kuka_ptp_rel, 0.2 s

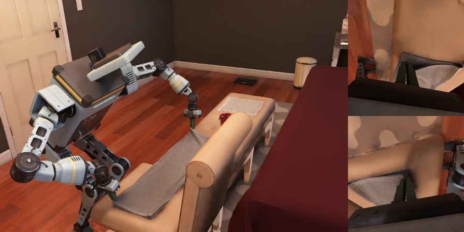R joints 93 66 -92 125 59 -55 155, 392 -240 521, 8 27 -96, -100 3 -8, 4. L joints -36 99 31 77 128 -47 62, 412 600 522, 9 -26 -96, 100 0 9, 4. Torso joints 198. Camera 1291 -1218 1546, -44 79 -42, 88 47 -4

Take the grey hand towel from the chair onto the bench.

R: PTP_REL {A1 0.32, A2 -1.62, A3 -2.28, A4 -2.87, A5 -0.81, A6 2.17, A7 -0.15}
R: GRIP(4.0)
L: PTP_REL {A1 -5.41, A2 3.24, A3 0.86, A4 -2.74, A5 5.85, A6 2.66, A7 -3.63}
L: GRIP(0.0)
SET_torso({t1 1.0})
